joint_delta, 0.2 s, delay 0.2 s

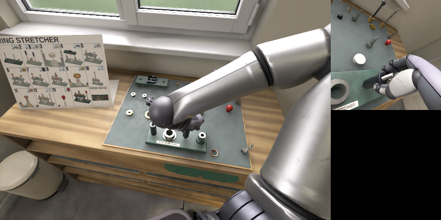R joints 149 37 35 138 97 87 -23, 354 -194 905, 3 -2 -100, 17 -98 2, 15, tips 14 24 104, 20 53 106, 6 50 105, -9 36 47. Torso joints 682. Base. Head -20 51. Camera 122 -28 1349, 59 -21 -78, -34 -94 0

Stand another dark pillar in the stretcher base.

R468490485505468477531485t501510498i498492497m500498499r500500500 B500500500
